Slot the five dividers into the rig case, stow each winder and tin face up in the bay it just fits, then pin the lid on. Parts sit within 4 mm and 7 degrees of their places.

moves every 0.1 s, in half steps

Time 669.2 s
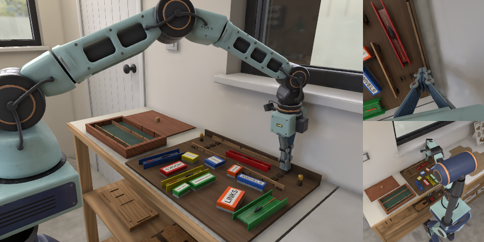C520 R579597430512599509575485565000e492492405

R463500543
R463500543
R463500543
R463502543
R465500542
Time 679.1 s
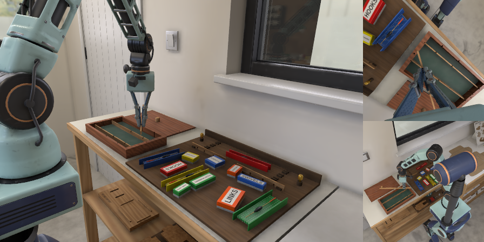C520 R460580477496600503401497488003e445453410

R486500499500462498500
R486502499500462498500
R484502499500462500500
R480504497502462500500
R476506494502464498500
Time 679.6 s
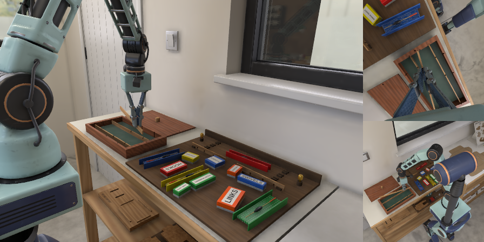C520 R455581477496600503413498451003e445453409

R471510492502466498500
R468518494500470500500
R480522499500482500500
R492522501500492500500
R498514502
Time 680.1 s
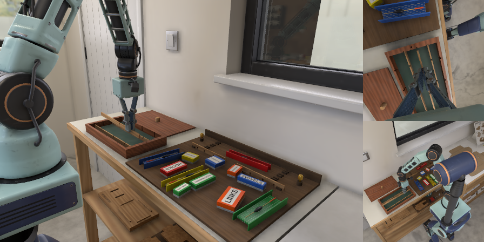C520 R450585476497600503426500433003e445454410

hold
hold
hold
R506506494502500502500
R511510491
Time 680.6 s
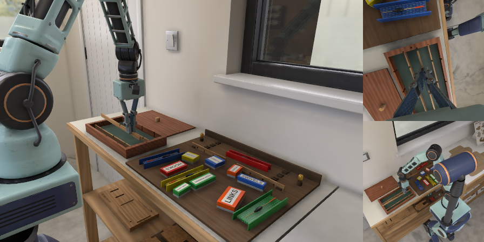C520 R451587475496600504426500433003e446454410

R509510493504500502500
R504506496
R500506498
R500504500
R500504500500498502500
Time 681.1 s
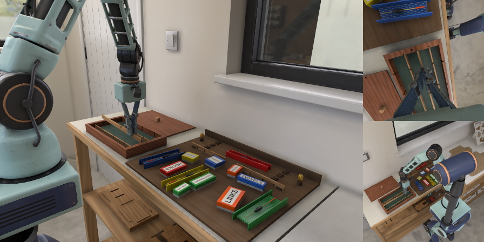C520 R451588474496600505426500433003e447455410

R502504502
hold
R504506502
R502504502502498500500
R502502502
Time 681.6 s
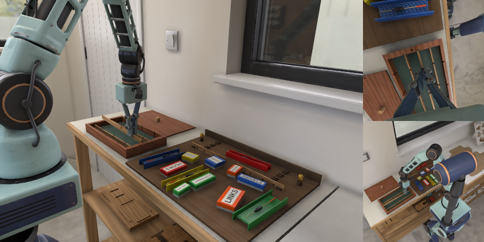C520 R452589474495600505426499432003e448455410

R502504502500498498500
R500506502498500498500
R500508500498500496500
R500508500496500496500
R500506500496500496500
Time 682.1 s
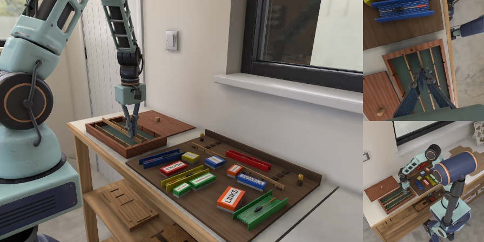C520 R452590474497600503426500433003e447456412

R500506498496500496500
hold
R500502500496500498500
R500502500496498498500
R498502500
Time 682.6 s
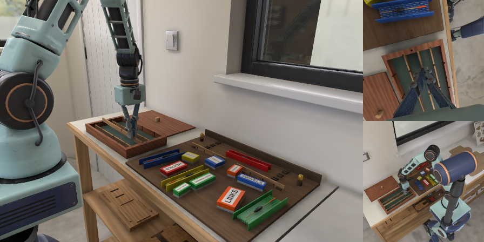C520 R452591474499600501426500432003e447457414

R498502500498498498500
hold
R500502500
R500502498500498500500
R500502500
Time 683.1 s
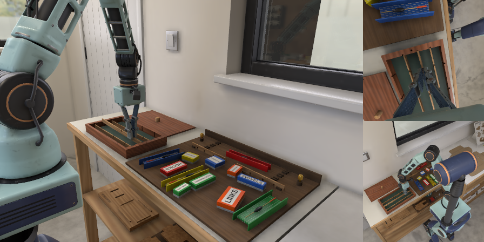C520 R451592474499600501427500432003e446457414

R500502500498500500500
hold
hold
hold
R500504502
R500510502
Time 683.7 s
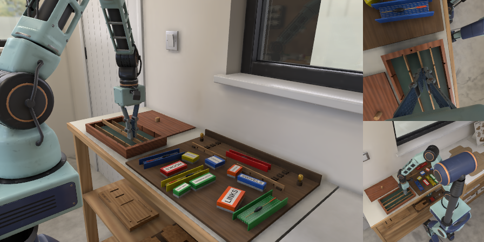C520 R451592474499600500427500432003e446457415

R500512500
R500510500
R500506500
hold
hold
R498504500
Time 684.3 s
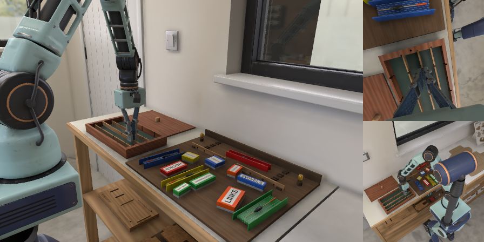C520 R451594474499600500427499432003e447458416

R498508500502502500510
R500506500500500500508
R500498500
R500484500
R500472500
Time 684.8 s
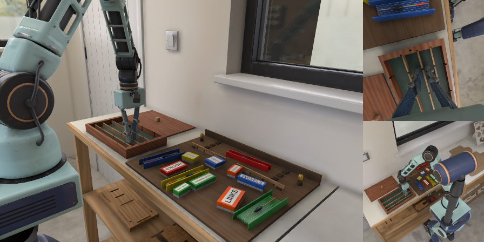C520 R451594474500600500427500432014e446458416

R502458498
R510450495
R535456481
R563470466
R583484456500502502500
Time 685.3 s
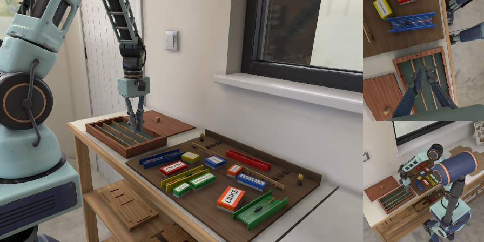C520 R459583470500600500427500432014e446453407

R592492452
R592498450
R592500452
R594500453
R592502450
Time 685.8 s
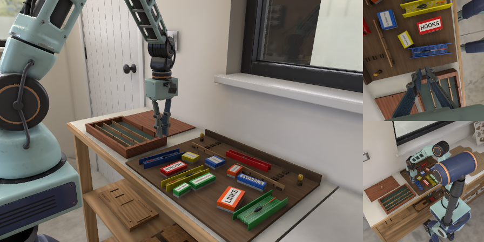C520 R484582458499600501426500433014e455453399

R592502450498502498500
R594500451
R592500450
R592500450
R592498452
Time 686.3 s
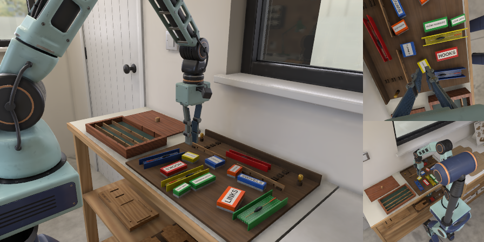C520 R509582444499600500426500433014e464456393

R592500452500502500500
R592500450
R592500450
R592500452
R592500452498502498500
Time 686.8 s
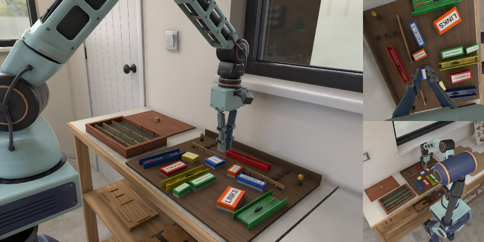C520 R534582431499600500425499434014e476463387

R585502456
R577506459
R563510466
R550514474
R533516482
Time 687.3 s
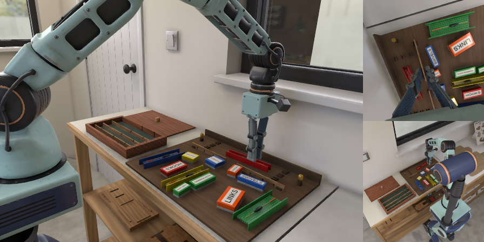C520 R553584421499600500424499434014e486472384

R517518491
R504512498
R502504500
hold
hold
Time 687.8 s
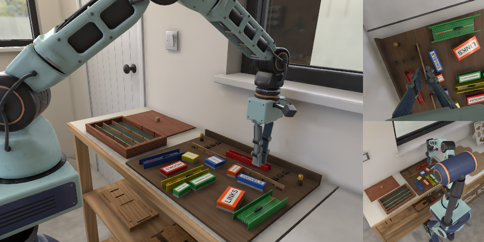C520 R556587419500600500424500434014e487474384

R500512500
R500526502
R500538502
R500542500
R500536500
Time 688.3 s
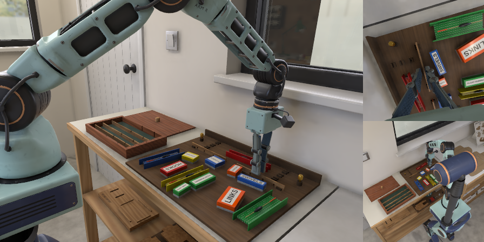C520 R556595419500600500424500434014e490477384

R500526500
R500514500
R500504500
hold
R500498500500500500486
R500500500
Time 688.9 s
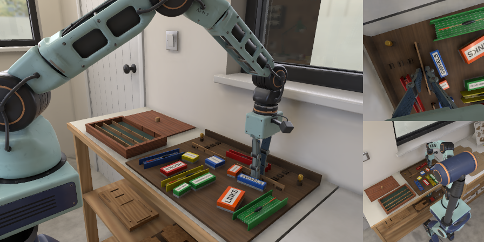C520 R556597420500600500424500434011e491479385

hold
hold
hold
hold
R500488500
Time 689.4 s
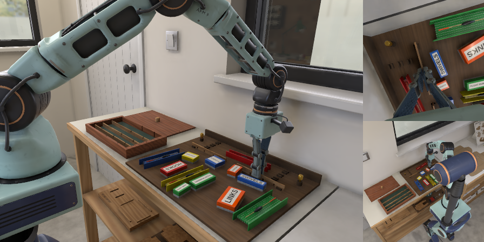C520 R555597419500600500424500435003e491479385

R500472502
R498454502
R492446505500502500500
R469444518500506500500
R446450532500512500500
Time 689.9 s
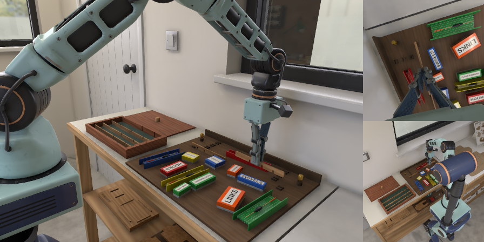C520 R553586421500600500423501436003e485472384

R429466543500522502500
R422482547502530502500
R425494545502534502500
R431498541502536502500
R433502539502536502500
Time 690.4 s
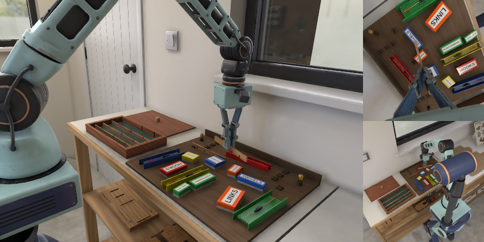C520 R535580432500600501410501456003e473462390

R433502541502536502500
R433500539502536502500
R435498539502536500500
R435500539502536500500
R433500541502536502500
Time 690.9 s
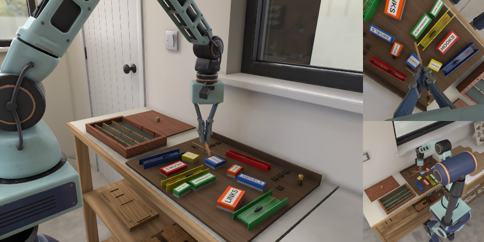C520 R515581444500600503400500493003e463456396

R433500541502536502500
R435500539502536500500
R435500539502536500500
R433500541502536500500
R433500541502536500500
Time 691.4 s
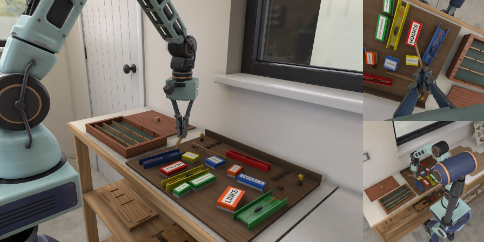C520 R497581455501600504404500527003e453453401

R433500539502536500500
R435500539502536500500
R435500539502536500500
R431500541502538498500
R429500543502536498500
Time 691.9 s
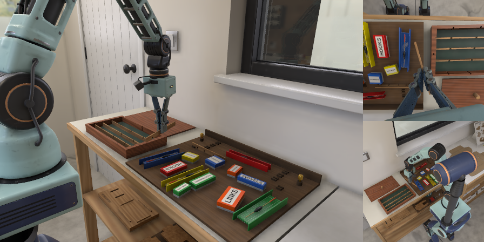C520 R480581465503600505417500555003e443451407

R427502545502530500500
R427506543502526500500
R437512538502518500500
R452516531502510500500
R470518520
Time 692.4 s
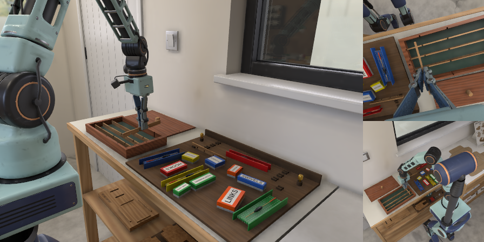C520 R461583476505600505433500574003e435453413

R483518511
R494512504
R498504500500502500500
hold
hold
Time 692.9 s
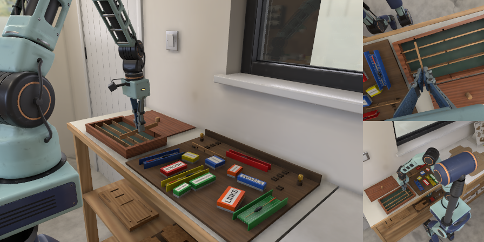C520 R459586478505600505434500575003e435454415

R492504493502500498500
R485506489504500496500
R487506489504498494500
R494504496
R498504500502500498500
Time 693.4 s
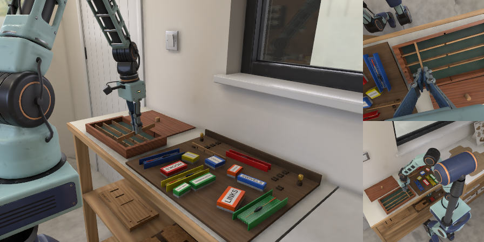C520 R456587476508599508433500574003e432452414

R500504498
hold
R500504498500498500500
R500504498
R502506496500496498500
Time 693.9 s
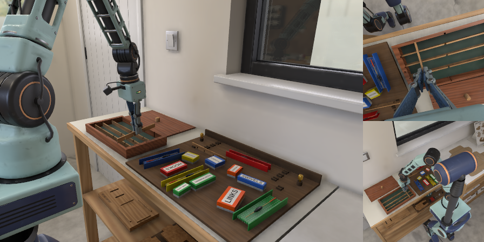C520 R457587476508599508433499574003e432452414

hold
R502506496
R500508496498498500500
R500512498496500502500
R500512500496502504500
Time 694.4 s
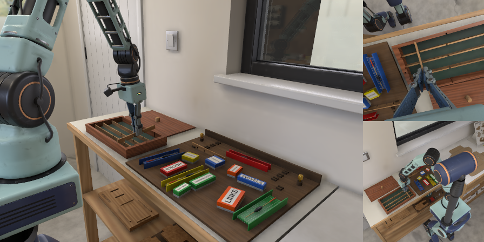C520 R457589476507599507432499574003e433453415

R500512500494500506500
R500508502494500506500
R500506502496500506500
R500504502498500504500
R500504502
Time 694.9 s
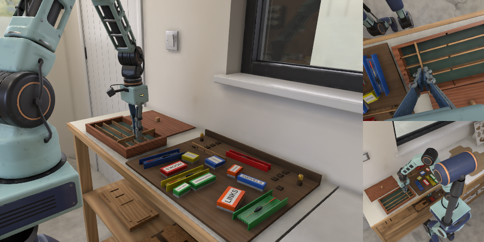C520 R457591476503600503433500574003e436455418

R500506502498498502500
R498506502498496504500
R498506502
R498504504498498502500
hold
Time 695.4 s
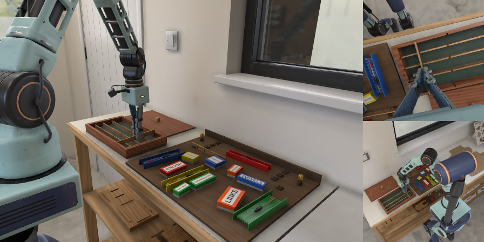C520 R457592476501600501432500573003e437457419

R498502504
R498502502
R500502502500500502500
R500502502
hold
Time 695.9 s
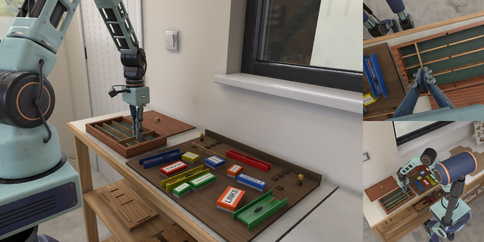C520 R457592476500600501432500573003e438457419

hold
R500506500500500500500
R500512500498500502500
R500514500
R500512500
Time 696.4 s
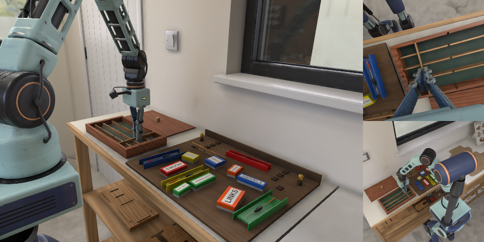C520 R457594476499600500432500574003e438458421

hold
hold
hold
R500504500
R500508500500500500510
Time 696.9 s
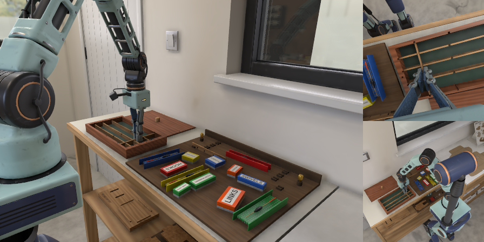C520 R457595476499600500432500574003e439459421

R500504500500500500508
R500496500
R500484500
R502472500
R504456498
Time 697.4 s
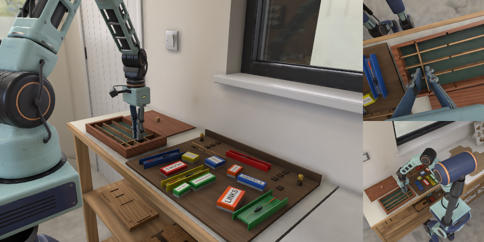C520 R457593476499600500432500574014e438457420

R510448497500502500500
R537454491500512500500
R563468483500522500500
R566482481500530500500
R555492484500534500500
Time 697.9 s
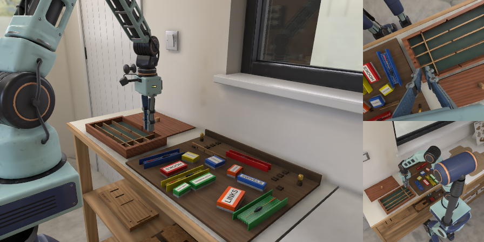C520 R469582473500600501446499584014e439454413

R547498487498536500500
R545500487500538500500
R543500487500538500500
R543500487500538498500
R543500489500536498500
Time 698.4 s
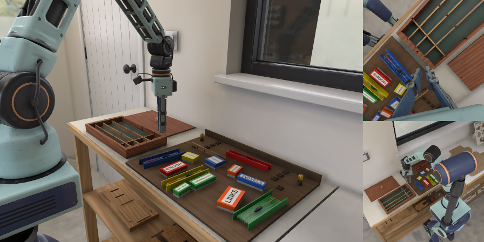C520 R481582469500600500479500598014e442455414

R543500487500536500500
R545500487500538500500
R545500487500538500500
R543500487500536500500
R543500489500536498500
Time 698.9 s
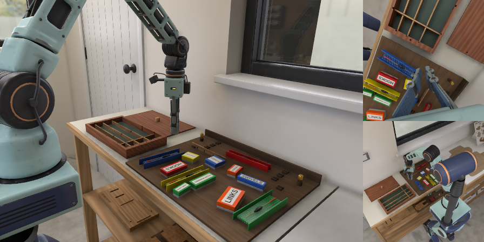C520 R494582466500600500514500599014e446457415

R543500487500538498500
R543500487500538500500
R545500487500536500500
R545500489500536500500
R543500489500536500500
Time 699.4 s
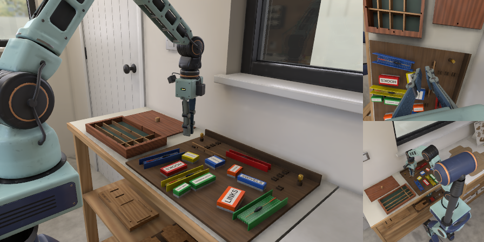C520 R505582462499600500547500588014e450460417

R543500487500538498500
R545502485500538498500
R549504486500536500500
R553508486500530500500
R551514486500522500500
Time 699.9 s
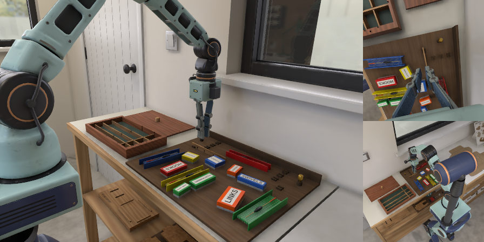C520 R519583459500600500573500568014e455464419

R537518491500512500500
R520518495500504498500
R508510499500502498500
R502502498
hold
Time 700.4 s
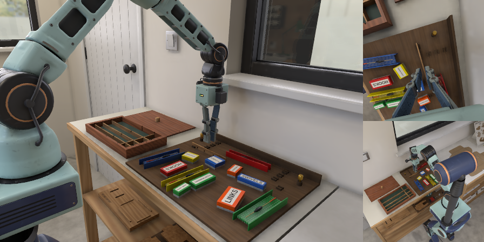C520 R523586457500600500576500565014e459468421

R500500500
R500502502
R500512500
R498524500
R498538500
R498546500
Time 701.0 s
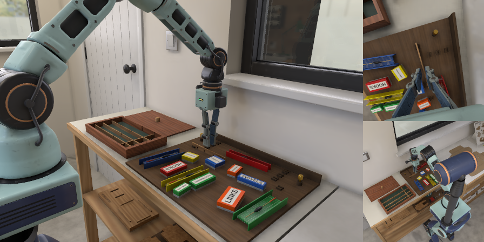C520 R523591457500600500576500565014e460470422

R500538500
R500526500
R500512500
hold
hold
R500500500500500500486
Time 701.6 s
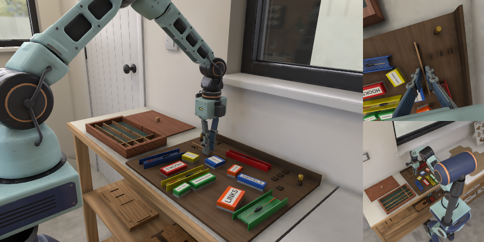C520 R523597457500600500576500565014e462473424

hold
hold
hold
hold
hold
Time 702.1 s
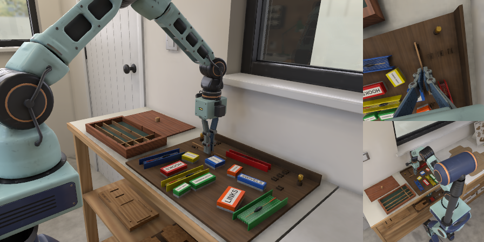C520 R523597457500600500576500565003e462473424

hold
hold
R500486500
R500472500
R496454502
R488444505500498500500
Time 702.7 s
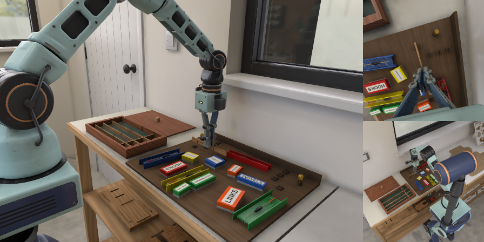C520 R522592457500600500576500565003e460470422

R465442516498488500500
R442450526498478500500
R434468531498470500500
R436488529498466500500
R442498528498462500500
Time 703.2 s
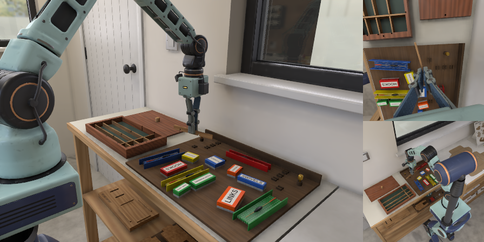C520 R508581464501600499560500580003e450462419

R444498526500462500500
R444500526500462500500
R446500526500462500500
R446500526500462500500
R446500524500462498500
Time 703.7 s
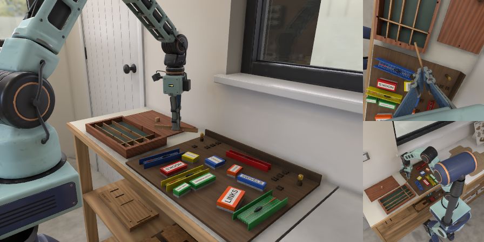C520 R492581472502600500524500597003e444459419

R444500524500462498500
R446500526500464498500
R444502526498464500500
R444500526500462500500
R446500526500462498500
